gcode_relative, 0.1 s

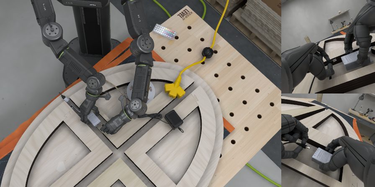R 674 102 58, 25 26 -93, 72 -69 0, 44, tips 13 11 105, 20 68 105, 5 67 105, -8 34 56, -18 32 50. L 722 158 65, 10 -53 -84, -74 52 -42, 2, tips 15 -26 91, 17 -44 91, 5 -38 54, -9 -35 48, -18 -35 44. Camera 1195 257 1643, -39 4 -92, -5 100 6

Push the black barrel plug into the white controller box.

T1 G91 G1 X0.1 Y0.9 Z-2.2 A0.0 B0.0 C0.0 S43.5
T2 G91 G1 X0.0 Y0.0 Z0.0 A0.0 B0.0 C0.0 S0.0
